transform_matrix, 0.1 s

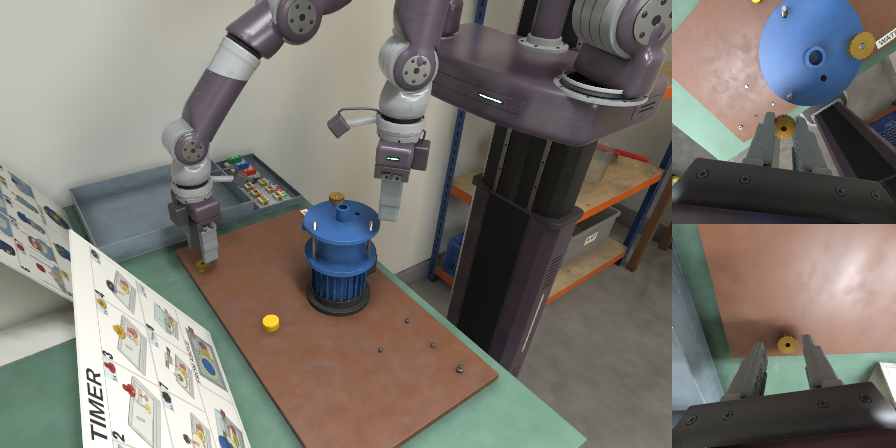R 567 -198 62, 0 -1 -100, -15 99 -1, 44. L 348 76 234, 1 0 -100, -73 -68 -1, 24. Base. Camera 784 547 639, -48 -67 -57, -83 56 3
right matrix: -0.989 -0.148 -0.005 0.567 -0.147 0.989 -0.006 -0.198 0.005 -0.005 -1.000 0.062; gripper: 0.044
left matrix: 0.682 -0.731 0.009 0.348 -0.732 -0.682 -0.002 0.076 0.008 -0.005 -1.000 0.234; gripper: 0.024
base: 0.000 0.000 0.000

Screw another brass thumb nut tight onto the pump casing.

right matrix: -0.989 -0.148 -0.005 0.567 -0.148 0.989 -0.005 -0.198 0.005 -0.005 -1.000 0.061
left matrix: 0.788 -0.616 0.008 0.363 -0.616 -0.788 0.000 0.057 0.007 -0.005 -1.000 0.233; gripper: 0.000
